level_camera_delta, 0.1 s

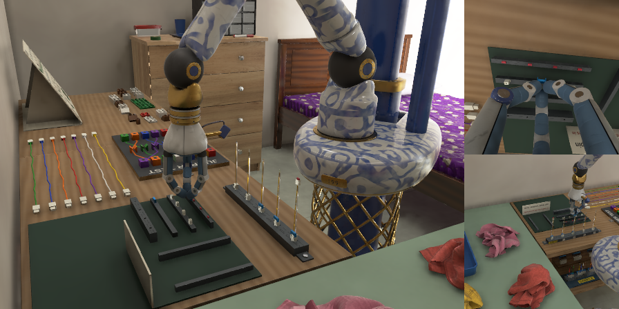R -91 376 776, -1 100 -1, 3 -1 -100, 2, tips 0 -9 147, 8 6 147, -7 4 146. Camera 430, 0 36 93, 100 -1 0

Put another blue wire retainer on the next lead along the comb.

R552499511500498500498t500503499i497496498m501499500
